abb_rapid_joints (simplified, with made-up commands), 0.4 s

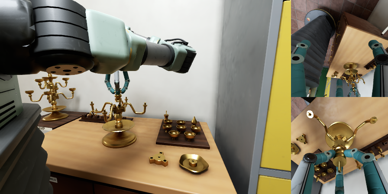R joints 74 78 -49 125 -138 148 -172, 337 -398 1122, 0 0 -100, 94 -33 0, 25, tips 0 -20 146, 18 10 146, -18 11 146. L joints 89 30 -64 106 -116 125 40, 430 74 1153, -14 -28 -95, 99 4 -15, 142, tips 0 82 147, 71 -41 147, -71 -41 147. Torso joints 430. Base. Camera -235 -218 1198, 86 -47 -18, -48 -87 -2
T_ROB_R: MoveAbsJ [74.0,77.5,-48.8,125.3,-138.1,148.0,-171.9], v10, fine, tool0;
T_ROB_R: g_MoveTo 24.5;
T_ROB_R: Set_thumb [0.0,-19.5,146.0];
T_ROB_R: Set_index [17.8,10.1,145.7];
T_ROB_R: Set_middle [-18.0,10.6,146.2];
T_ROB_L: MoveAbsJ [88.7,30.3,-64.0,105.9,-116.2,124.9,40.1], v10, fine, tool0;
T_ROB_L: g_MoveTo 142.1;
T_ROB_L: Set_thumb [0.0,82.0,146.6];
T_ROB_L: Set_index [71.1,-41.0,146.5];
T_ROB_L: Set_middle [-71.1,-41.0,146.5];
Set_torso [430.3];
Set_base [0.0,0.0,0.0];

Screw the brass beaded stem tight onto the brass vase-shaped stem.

T_ROB_R: MoveAbsJ [72.3,77.1,-48.1,126.0,-137.0,146.0,-170.3], v30, fine, tool0;
T_ROB_R: g_MoveTo 10.0;
T_ROB_R: Set_thumb [0.0,-1.4,136.9];
T_ROB_R: Set_index [-3.1,-2.0,132.8];
T_ROB_R: Set_middle [4.2,-4.2,132.1];
T_ROB_L: MoveAbsJ [88.7,30.3,-64.0,105.9,-116.2,124.8,40.1], v10, fine, tool0;
Set_base [0.1,0.1,0.0];
